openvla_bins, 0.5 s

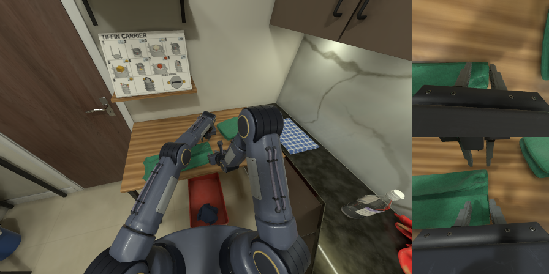R 42 101 841, -30 -10 95, 93 -27 26, 35. L -3 14 927, -7 51 86, 96 -19 19, 35. Base. Head -7 46. Camera 724, 0 -70 -72

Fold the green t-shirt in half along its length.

127 127 129 128 128 128 82 128 128 128 128 128 128 82 128 128 128 128 128
